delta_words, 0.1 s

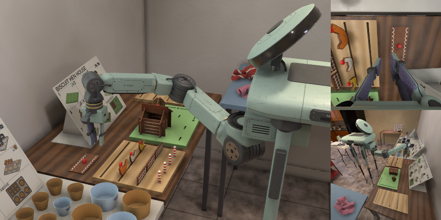R -262 819 1365, 0 100 0, -94 0 33, 24. Base. Camera 926, 0 45 89, 100 -1 0

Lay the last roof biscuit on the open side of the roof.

R away 1 tipaway 0 B498518500
